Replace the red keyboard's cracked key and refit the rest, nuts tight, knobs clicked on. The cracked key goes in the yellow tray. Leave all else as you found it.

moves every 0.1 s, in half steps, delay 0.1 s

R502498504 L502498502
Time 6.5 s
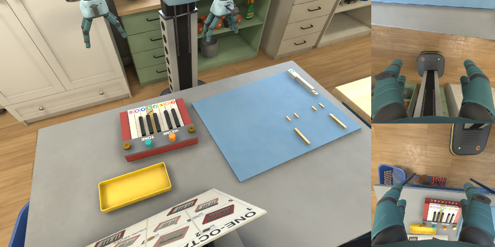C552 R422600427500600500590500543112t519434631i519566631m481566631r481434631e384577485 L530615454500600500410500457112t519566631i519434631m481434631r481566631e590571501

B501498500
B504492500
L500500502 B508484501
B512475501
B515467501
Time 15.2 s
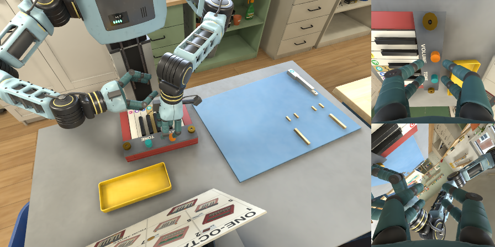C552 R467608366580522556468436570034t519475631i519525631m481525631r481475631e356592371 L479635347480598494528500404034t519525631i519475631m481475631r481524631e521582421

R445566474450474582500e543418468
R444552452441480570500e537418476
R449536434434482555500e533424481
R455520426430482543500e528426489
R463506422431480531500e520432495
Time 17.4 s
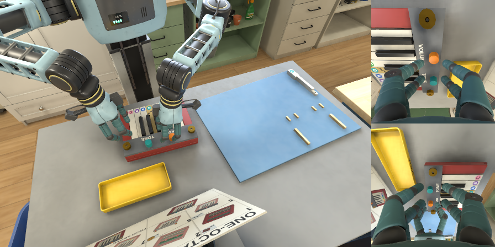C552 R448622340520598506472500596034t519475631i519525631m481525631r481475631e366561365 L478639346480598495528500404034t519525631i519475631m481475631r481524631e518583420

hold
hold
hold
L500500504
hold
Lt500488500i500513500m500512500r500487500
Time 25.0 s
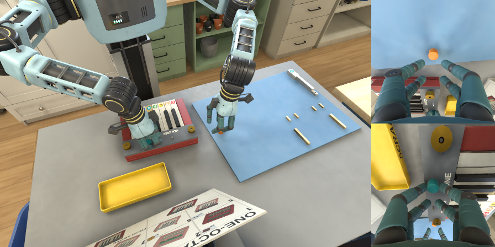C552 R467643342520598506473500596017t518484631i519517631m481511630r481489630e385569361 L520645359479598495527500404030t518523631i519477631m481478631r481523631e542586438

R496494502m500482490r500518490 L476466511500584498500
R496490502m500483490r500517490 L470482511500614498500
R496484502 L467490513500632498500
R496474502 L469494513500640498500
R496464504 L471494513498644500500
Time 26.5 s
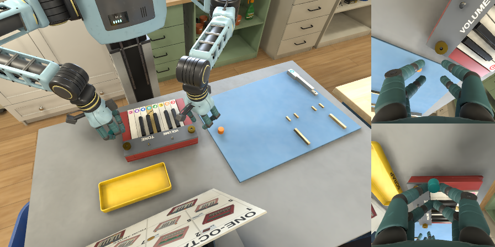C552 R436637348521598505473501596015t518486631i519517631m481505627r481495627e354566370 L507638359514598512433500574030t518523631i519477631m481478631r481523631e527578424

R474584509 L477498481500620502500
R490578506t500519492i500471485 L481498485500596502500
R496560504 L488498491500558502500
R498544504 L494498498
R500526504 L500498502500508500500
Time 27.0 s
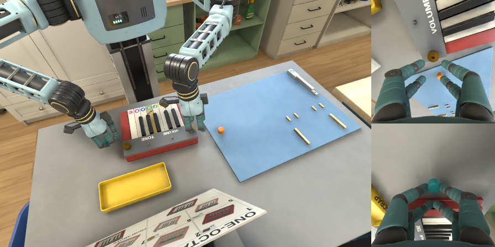C552 R428652350520598506473500596015t518486631i519517631m481505627r481495627e350572372 L503637354517599499508500600030t518523631i519477631m481478631r481523631e527576424

hold
hold
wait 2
L500498502
hold
hold
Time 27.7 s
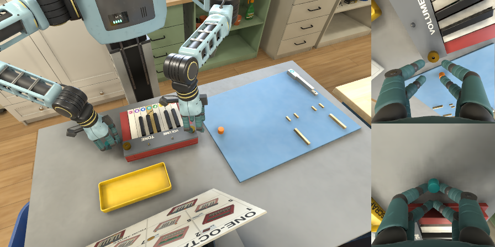C552 R428655350520598506473500596015t518486631i519517631m481505627r481495627e350573371 L502637354517599498511500599030t518523631i519477631m481478631r481523631e527576424

R502498504
hold
hold
R502498502
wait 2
Rt500510497i500484494m500491496r500509496 L502498504500502500500t500501500i500499500m500498500r500501500
Rt500501500i500501500m500501500r500501500
R500500502500502500500t500498500i500502500m500502500r500498500
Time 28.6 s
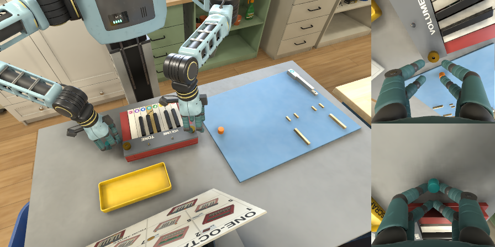C552 R429655350520598506473500596016t518485631i519517631m481506628r481494628e351573371 L502637354517599498512500599031t518523631i519477631m481477631r481523631e526576424

Rt500496500i500504500m500504500r500496500 L500500502498502500500
Rt500491499i500508499m500511501r500488501 L500500502
R502494502500502500500t500490499i500509499m500513502r500487502 L500500502500502500500
R502472502t500491500i500509500m500512503r500488503
R502444502t500497500i500501500m500508502r500492502
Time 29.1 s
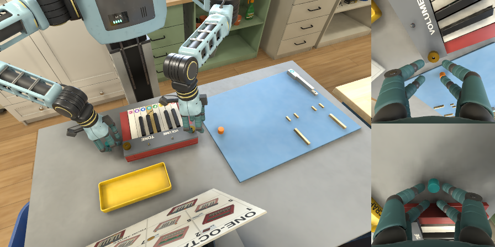C552 R429655350520598505474500597034t518476630i519526631m481517629r481483629e350573371 L502637354517599498513500599032t518524631i519476631m481476631r481524631e527576424

R504420502500504500500t500501500i500497500m500505501r500495501e490474508
R508410498500514500500t500502500i500496500e494470506
R520428489500540502500r500498500e512472495
R535454477500572506500m500501500e529478483
R546476466502600508500e555480470
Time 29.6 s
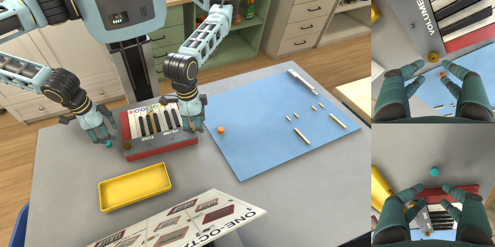C552 R430640349520598502487500599033t518475631i519524631m481523631r481477631e349568373 L502637354517599498513500599032t518524631i519476631m481476631r481524631e527576424

R552488460502618508500e565480467 L502500502500498500500
R552492458502628506500e573480467
R550494460502630506500
R546494462502630504500 L500498504
R542494466504624504500
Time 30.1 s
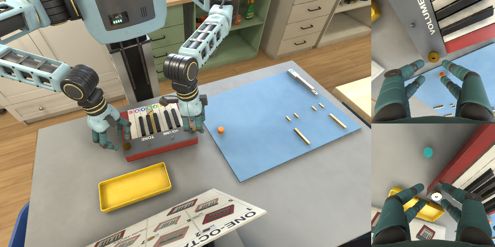C552 R440638340511599491567500574032t518475631i519524631m481524631r481477631e362564367 L502637354517599498512499599032t518524631i519476631m481476631r481524631e526576424

R535494473504606502500
R527496481502584502500 L500498504498498500500
R517496489500552500500
R508498496500526500500
hold
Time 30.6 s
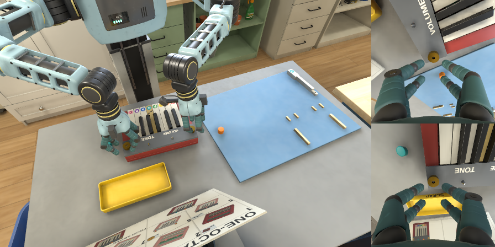C552 R446637335502599489598500519032t518475631i519524631m481524631r481477631e374563363 L502637354517599498511500599032t518524631i519476631m481476631r481524631e527576424

hold
hold
L502500502
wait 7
R498510504 L502510504
R498524504e506506498 L502522506
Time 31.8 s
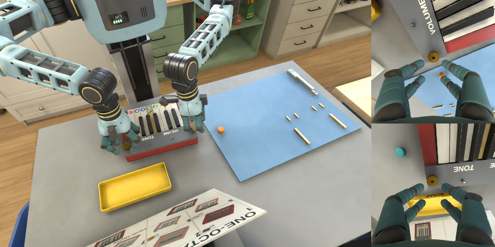C552 R446638334502599489598500518032t518475631i519524631m481524631r481477631e375563363 L503637354517599498511500599032t518524631i519476631m481476631r481524631e527576424

R498534502e506508498 L502532506
R498534502 L500534504
R500522502 L500524504
hold
hold
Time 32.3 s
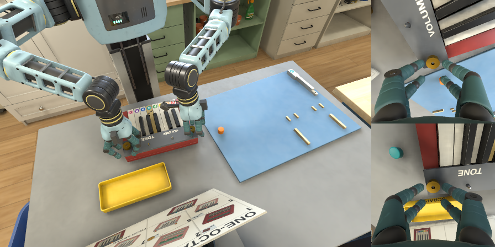C552 R446644334502599489598500518032t518475631i519524631m481524631r481477631e375565363 L503643354517599498511500599032t518524631i519476631m481476631r481524631e527579424

hold
Rt500505500i500495500m500495500r500505500 L500498502500500502500t500495500i500505500m500506500r500495500
Rt500503500i500498500m500498500r500502500 Lt500498500i500502500m500502500r500498500
R500498502500498500500t500506499i500490498m500490498r500510498 L500500502500498502500t500494498i500510497m500511497r500490497
R500498502500496500500t500504500i500496500m500496500r500504500 L500500504500496500500t500496500i500504500m500505500r500495500
R502498502500492500500 L502500504500492500500i500504501
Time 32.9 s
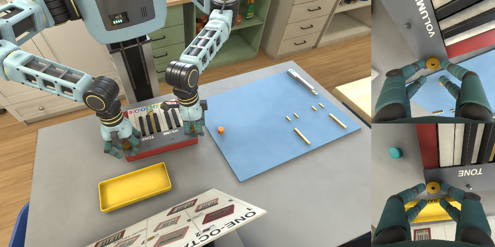C552 R446644335502599489598500518025t518479631i519521631m481520630r481480630e375565363 L503643354516599498511500599025t518521630i519479631m481479631r481520631e527579424

R502498504500484500500t500498501i500502501m500498501r500502501 L502498506500484500500t500503501i500497501m500502501r500498501
R508500506500446500500m500497501r500503501 L500498510500446500500t500501500i500501500
R514500509500402500500t500504499i500494498m500496499r500504499 L497500516500404502500t500494498i500511496m500509497r500491497
R515500513500368500500t500512496i500483494m500487494r500513494 L495500520500372500500t500486495i500521492m500518492r500482492
R515498517500356500500t500518493i500474489m500479489r500521489 L491498522500360500500t500483493i500526488m500523488r500478488
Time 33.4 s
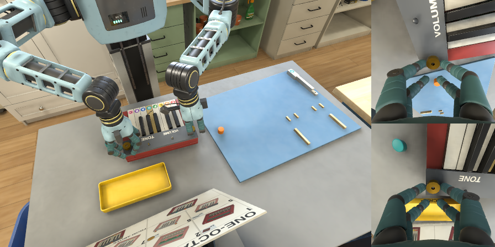C552 R447644335505599490590500543025t518480631i519520631m481515631r481485631e375566363 L503643355516599502485500599023t518519630i519481631m481486631r481514630e525580423

R511498520500352498500t500517493i500474488m500480489r500520489e496508500 L489498520500356500500t500484494m500517491r500484491
R509496522500350498500m500486493r500514493 L485498517500354500500t500484494i500526488r500487493
R503496524500350498500 L483498513500354500500
R499496524498350500500 L482498509500354500500
R495496524498350500500 L482498505500354500500
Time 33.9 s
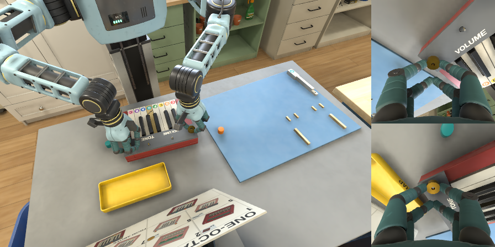C552 R450644339511599500506499600018t518483630i519517630m481506627r481495627e373568363 L500644358506599515407500537019t518517630i519482630m481494627r481505626e523582422

R491498524498350500500 L482498501500354500500
R487498519500350500500e510504498 L482498497500354500500
R483496517500352500500 L484498493500354500500
R479496513500352500500 L486498489500354500500
R480496509500352500500 L491498488500354500500
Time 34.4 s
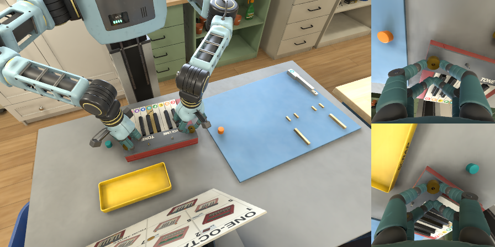C552 R448644343506599510415500552018t518483630i519517630m481505627r481495627e374569362 L495644358490599513422500438019t518518630i519483630m481494627r481505627e525584424

R478498503500350500500 L495498486500354500500
R478498499500350500500 L499498484500354500500
R480496495500350500500e512498499 L503496484498354500500
R482496491498350500500e510496498 L507496484498354500500
R485496487498350500500e510494498 L511498486498354500500
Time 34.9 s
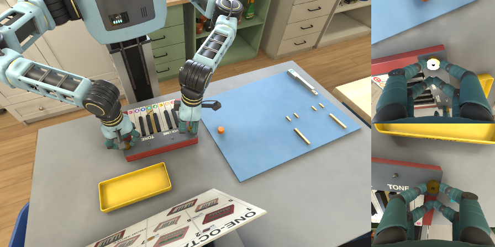C552 R443644343495599510414501450018t519483630i519517630m481505627r481495627e376571362 L494643354484599498516500401019t518518630i519483630m481494627r481505627e530586427

R489496483498352500500e508498498 L515498489500354500500
R493496482500352500500e506496498 L516498491500354500500e500512504
R497496482500352500500 L518498495500354500500e496508500
R503496482500350500500 L520498499500354500500e492510498
R507496482498350500500 L522496503500354500500e490500494
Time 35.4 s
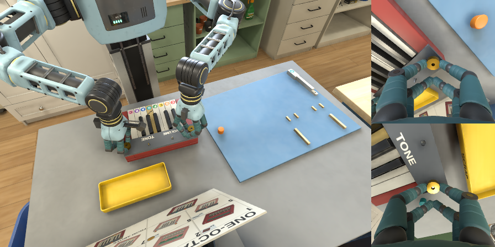C552 R441644339489599500504500400018t519483630i519517630m481505627r481495627e376569362 L497643350495599485594500465019t518517630i519483631m481494627r481505627e531587429

R511496484498350500500 L520496507500354500500e484504491
R515496489500358500500 L520496511498360498500e482504489
R510496492500398500500 L514498511498400498500e484504489
L508498508500446500500
hold
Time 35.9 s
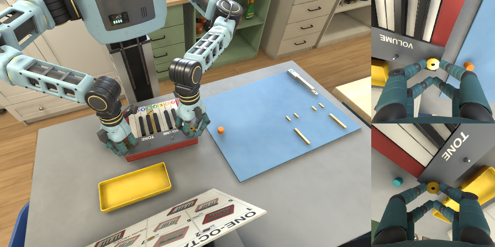C552 R443644335494599490587500451018t519483630i519517630m481506627r481495627e375569362 L501643351510599487580500559019t518517630i519482631m481494627r481505627e529588427

L502498504500496500500
hold
hold
hold
R500498502500506500500t500508497i500487495m500493497r500507497 L500498502500506500500t500492497i500514495m500507497r500493497
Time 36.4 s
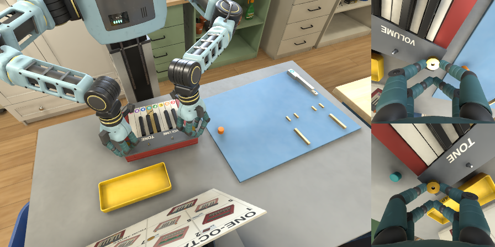C552 R443644335495599490591500458018t519483630i519517630m481506627r481495627e375569362 L501643351511599488575500566019t518517630i519482631m481494627r481505627e529588427

R498498504500520500500t499500500i500501500m500501500r500501500 L498498502500520500500t499500500i500501500m500499500r500499500
R494498508500560500500t500498500i500502500m500502500r500498500 L492498500500560500500t500502500i500498500m500498500r500502500
R489496514500604500500t500496500i500504500m500504500r500496500 L486498497500604500500t500504500i500496500m500496500r500504500
R487496517500636500500r500496500 L482496497500636500500
R489496522500650500500 L482496499500648500500
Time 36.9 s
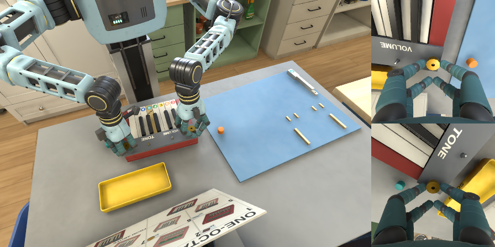C552 R442643336492599492569500428025t518480630i519521631m481509627r481492627e375569362 L500643351506599485594500534025t518520630i519479631m481491627r481508627e530588428

R493498524500652502500i500500499m500505501r500495501e512498499 L482496505500652500500i500499500m500492502r500508502
R497498524500652502500i500500501m500509502r500492502 L482498509500652500500t500501501m500490503r500510503
R503498524500652500500t500499501m500510503r500490503 L483498513500654500500m500490503r500510503
R507498522500654500500i500501501m500509503r500491503 L485498515500654500500m500493502r500508502
R511498520500654500500 L487498519500654500500m500495501
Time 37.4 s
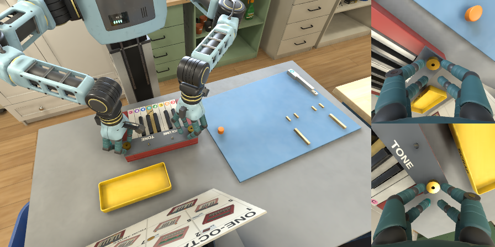C552 R441643341489599504467500406028t519478631i519522631m481517629r481483629e376569362 L495643352490599489573500432028t518522631i519478631m481481630r481518630e532587429

R513500519500654500500r500496501 L491498522500652502500m500497501r500503501
R517500515500654500500m500502501e498502500 L495500524500652502500
R520498511500654500500e498498500 L501498524498652502500
R522498505500652500500m500501500e500492500 L505498522498654500500
R522498501500652500500 L509498520498654500500
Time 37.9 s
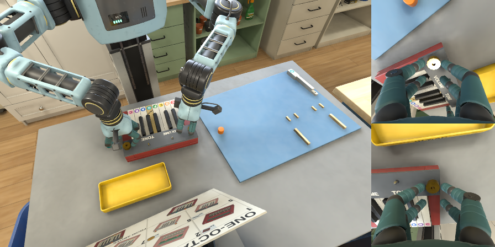C552 R445643343499599511401500489029t519478631i519522631m481522631r481478631e375570362 L494643356484599505472500404029t518522631i519478631m481478631r481522631e529586426

R520498495500652500500 L515498517500652500500
R518498491500654500500 L517498515500652500500
R515498487500654500500 L520500511500652500500
R513498485500654500500 L520498507500654500500
R509498482500654500500 L522498503500654498500
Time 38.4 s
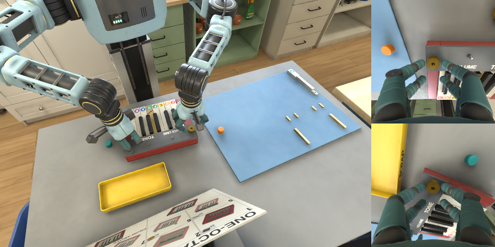C552 R449643341509599506445500584029t519478631i519522631m481522631r481478631e374569363 L497643359497599516402500482029t518522631i519478631m481478631r481522631e524583423

R505498482500654500500e504488500 L520498499500654500500
R499498482500654500500e506484500 L518498493500652500500
R493498482498652500500e506486500 L517498489500652500500
R489498483498652500500e506488500 L513500487500652500500
R487500487500652500500e512490499 L509500484500652500500
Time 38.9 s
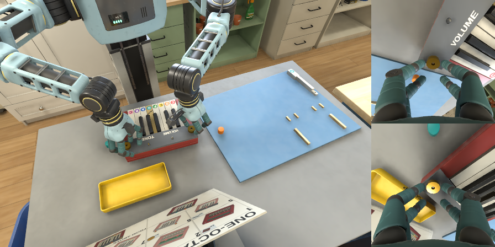C552 R449643337510599494551500586029t519478631i519522631m481522631r481478631e374567363 L502643357513599510440500580029t518522631i519478631m481478631r481522631e524581422

R482502491500654500500e514490499 L505502482500652500500
R482502495500646500500 L501502484500644500500
R486500497498604500500 L500502490500604500500
R492500500498556500500 L500498496500556500500
R498498502500520500500 L500498500
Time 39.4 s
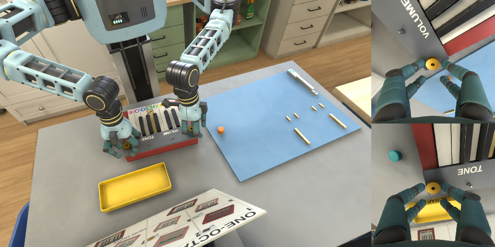C552 R446644335501599489600500507029t519478631i519522631m481522631r481478631e375565363 L503643353515599495532499595029t518522631i519478631m481478631r481522631e527579424

hold
R500498502
hold
Rt500505500i500494500m500495500r500505500 Lt500495500i500505500m500505500r500496500
L500500502498500500500
R500500502500498500500t500505500 L500500502498498500500t500495500i500505500m500505500r500496500
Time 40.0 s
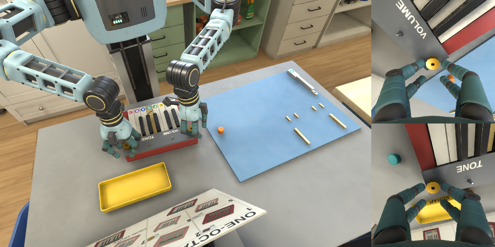C552 R445644334500599489600500502027t519478631i519522631m481522631r481478631e376565363 L502643353515599495536499593027t518521631i519478631m481478631r481522631e528579424

R500500502500496500500t500500499i500499499m500495500r500505500 L500500502498496500500t501500500i500501500m500505500r500496500
R502500502500494500500m500495500r500505500 L500500504498494500500m500505500r500496500
R502500502498492500500t500507497i500488496m500492497r500508497 L500500504500492500500r500496500
R506500504498466500500t500514496i500479492m500484493r500516493 L500500508500466500500t500493498i500510497m500508497r500493498
R510498506500422500500t500519493i500472488m500478489r500521489 L501500514500422500500t500486495i500520492m500516492r500484493
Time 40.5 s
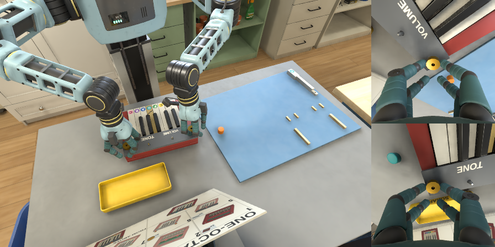C552 R446644334501599489600500505023t519481631i519519631m481514631r481486631e376565363 L502644353515599494534500594023t519519631i519480631m481486631r481516631e528579425

R516498509500380500500m500483491 L499500518500382500500t499481492i500527487m500522488r500478488
R517498513500358500500r500513493 L497498522500358500500t500483493i500526488r500482491
R515498517500348500500e496508500 L493498522500350500500t500482493i500526488m500514493
R513498521500346500500e498506500 L489498522500348500500
R509498522500346500500e498510500 L485498517500346500500m500513493
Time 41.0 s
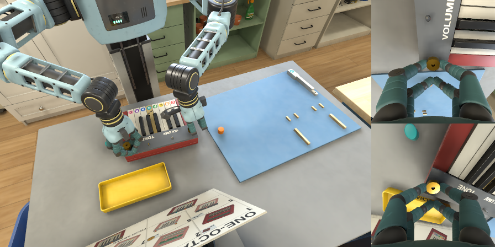C552 R449644336508599493567500574019t519483630i519518631m481505627r481494627e374567363 L502644356515599507458500591018t518517631i519483631m481495627r481506627e524580423

R503498524500346500500e498512500 L483498515500346498500
R499498524500346500500e504514498 L482498511500346500500
R493498524500346498500e504512498 L480498505500348500500
R489498522500348498500e506510498 L480498501500348500500
R485498519500348498500e508508498 L480498497500348500500
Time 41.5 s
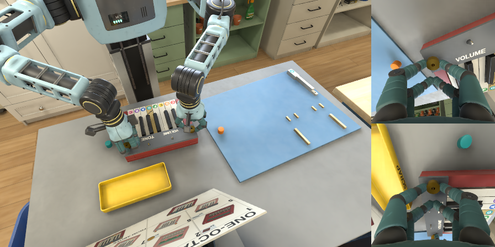C552 R450644341510599505463499593019t519483630i519518631m481505627r481494627e374569363 L498644359501599516400500503018t519517631i519483631m481495627r481506627e523583422

R481498515500346500500e510506498 L482498493500348500500
R480498511498346500500e510504498 L484498489500348500500
R478498507498346500500 L489498485500346500500
R478498501500346500500 L493498484500346500500
R478498497500346500500 L497498484500346502500
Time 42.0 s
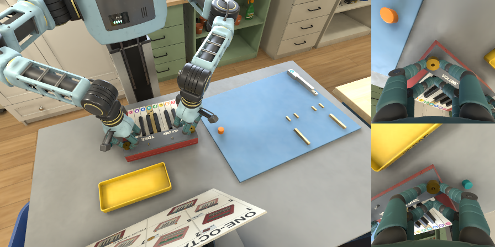C552 R446644343501599511400500509018t519483630i519517631m481505627r481494627e375570362 L494644356486599508452500412018t519517631i519483631m481495627r481506627e526585425

R480498491500346500500 L501498482500348502500
R483498487500348500500 L507498484500348502500
R487498483500348500500e512492499 L511498484500346500500
R491498482500348500500 L513498489500346500500
R495498480500346500500 L516498491500346500500
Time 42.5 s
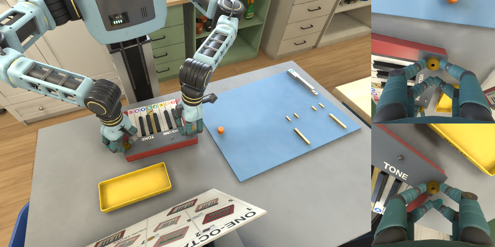C552 R442644341490599506448500415018t519483630i519517631m481505627r481494627e376570362 L495644352486599491557500418018t519517631i519483631m481495627r481506627e531587428

R499498480500346500500 L518498495500348500500
R505498480500346500500 L520498499500348500500e490510496
R509498482500346500500 L520498503500346500500
R513498485498346500500 L520498509498346500500
R513498489498374500500 L516498509498372500500
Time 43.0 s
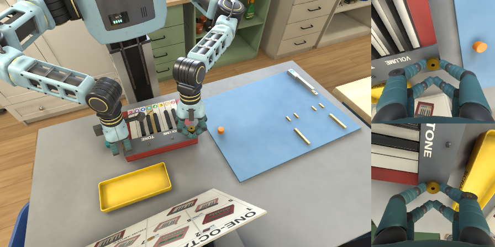C552 R442644337490599494554501416018t519483630i519517631m481505627r481494627e376570362 L499644350502599484599500514018t519517631i519483631m481495627r481506627e531588428

R508498494500422500500 L510498508498420500500
R504498498500464500500
hold
R500498502 L500498502
hold
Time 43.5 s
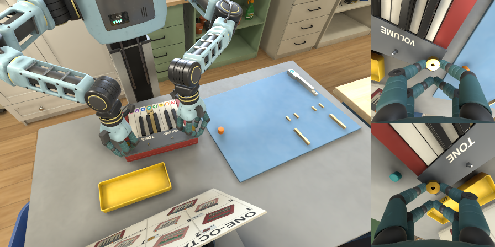C552 R443644335495599490591500458018t519483630i519517631m481505627r481494627e375570362 L501643351511599487575501566018t519516631i519483631m481495627r481506627e529588427

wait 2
R500498502500508500500t500509497i500486495m500494497r500506497 L498498502500506500500t500491497i500514495m500507497r500493497
R498498504500520500500t501500500i500499500m500501500r500501500 L498498500500518500500t499500500i500499500m500499500r500499500
R494498508500560500500t500498500i500502500m500502500r500498500e510496498 L492498498500560500500t500502500i500498500m500498500r500502500
R487498511500604500500t500496500i500504500m500504500r500496500e512492499 L486498495500604500500t500504500i500496500m500496500r500504500
R487498517500636500500i500504500m500503500r500496500 L482498497500636500500t500505500i500495500m500490501r500509501
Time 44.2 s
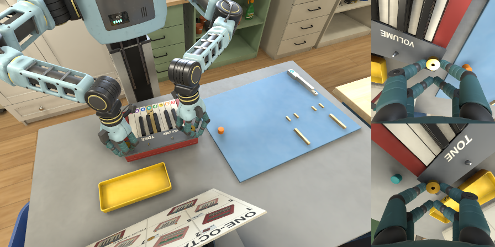C552 R443643335494599490585500448022t519481631i519519632m481507627r481493627e375570362 L501643351509599486582500557022t518518631i519481631m481494628r481507628e529588427

R489496520500650500500 L482496499500648500500t500505500m500488503r500511502
R493496524500652500500i500501500m500507502r500493502 L480496505500652500500t500503500i500499500m500488503r500510503
R497498524500654500500m500509503r500491503 L482496509500654500500t500499500m500492502r500508502
R501498524500654500500m500510503r500490503 L483498513500654500500t500499500m500495501
R507498522500654500500m500508502r500492502 L485498515500654502500m500497501
